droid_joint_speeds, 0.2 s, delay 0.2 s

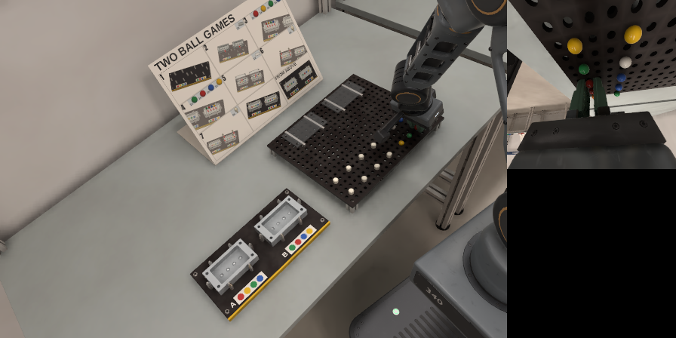R joints 106 30 126 -56 24 -64, -109 -358 19, -37 -7 -93, 17 -99 0, 11. Torso joints 503. Base. Camera 459 50 751, -19 -59 -78, -83 52 -19

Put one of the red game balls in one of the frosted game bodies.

[-0.12, -0.29, 0.07, 0.41, 0.18, -0.34, 0.92, 0.000, 0.000, 0.000, 0.00]
